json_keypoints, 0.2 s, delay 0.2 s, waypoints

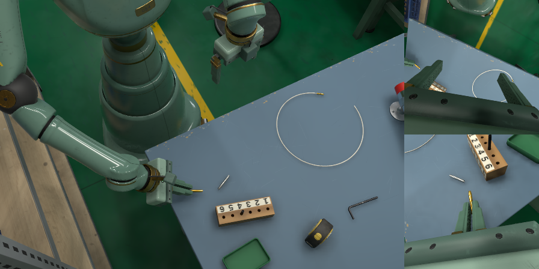R 531 -172 42, 43 56 -70, 80 -61 0, 5. L 404 81 246, 0 0 -100, 0 100 0, 110. Camera 790 -357 1079, -32 28 -91, 63 78 2
{"right": {"points": [478.9, -239.4, 126.4, 520.7, -163.9, 42.0, 540.8, -179.3, 42.1]}, "left": {"points": [403.8, 81.5, 365.7, 403.6, 146.5, 245.7, 403.7, 16.5, 245.7]}}

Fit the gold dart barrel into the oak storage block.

{"right": {"points": [477.9, -239.1, 131.1, 522.8, -165.4, 47.1, 538.7, -177.5, 47.4]}, "left": {"points": [403.8, 81.8, 365.6, 403.7, 146.8, 245.6, 403.8, 16.8, 245.6]}}
